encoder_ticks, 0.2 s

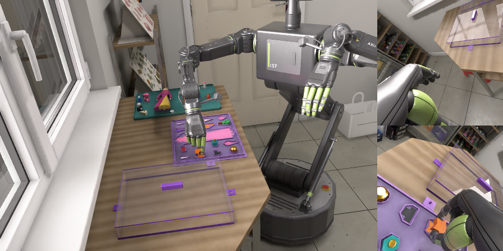R joints 90 25 -98 70 93 -45 -1, 620 -62 40, 0 0 -100, 70 71 0, 13, tips 15 28 124, 15 66 125, 7 45 63, -10 43 56, -22 42 51. L joints 102 68 -72 116 79 -90 47, 454 289 241, 0 0 -100, -100 0 0, 96, tips 15 12 123, 21 -106 124, 4 -106 125, -13 -107 122, -28 -104 102. Torso joints 302. Base. Camera 1428 668 762, -62 -61 -49, -65 75 -11
3067,2338,935,2848,3102,1532,2039,13,15,28,124,15,66,125,7,45,63,-10,43,56,-22,42,51,3207,2816,1232,3372,2951,1028,2586,96,15,12,123,21,-106,124,4,-106,125,-13,-107,122,-28,-104,102,302,0,0,2048

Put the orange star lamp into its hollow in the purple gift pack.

3061,2339,936,2850,3102,1535,2032,0,16,39,121,16,55,122,7,44,64,-10,43,56,-21,42,51,3207,2816,1232,3372,2951,1028,2586,96,15,12,123,21,-106,124,4,-106,125,-13,-107,122,-28,-104,102,302,0,0,2048
